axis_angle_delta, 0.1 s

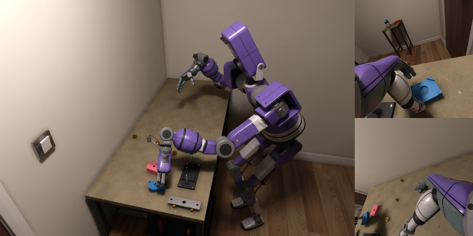R 393 -296 267, 30 81 -51, 73 -54 -42, 96, tips 15 -12 123, 21 106 124, 4 106 125, -13 107 122. L 676 227 62, 21 -2 -98, -14 -99 -1, 70, tips 15 -4 125, 24 -89 125, 6 -89 125, -10 -40 66. Base. Camera 744 1070 975, -17 -81 -56, -97 24 -5

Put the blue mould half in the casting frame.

right position: 0.0 0.0 0.0
left position: 0.3 0.2 -0.9; rotation: -0.73 -0.33 -0.60 0.1; gripper: 7.0; thumb: 0.0 0.0 0.0; index: 0.0 0.0 0.0; middle: 0.0 0.0 0.0; ring: 0.0 0.0 0.1
base: 0.0 0.0 0.0
